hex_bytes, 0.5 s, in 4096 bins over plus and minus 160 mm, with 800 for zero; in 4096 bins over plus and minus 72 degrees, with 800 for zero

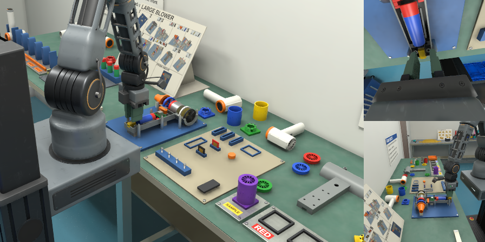R -127 710 1334, -1 100 1, 63 1 -77, 25. Base. Camera 787, 2 48 88, 100 -4 0

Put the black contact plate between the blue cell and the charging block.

A17C0B7DE8008008008EA800800800
